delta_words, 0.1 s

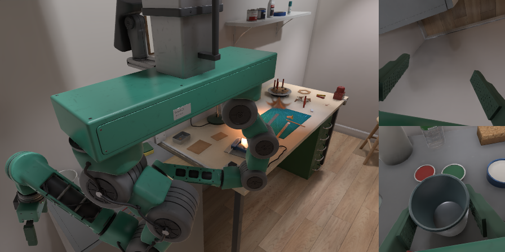R -331 775 877, -74 55 38, 46 0 89, 67. L -499 616 514, -25 97 6, 20 11 -97, 104. Base. Camera 1636, -2 48 87, 100 5 0

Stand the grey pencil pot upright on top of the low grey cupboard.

R down 3 tipaway 0 close 6 L right 0 B500500500
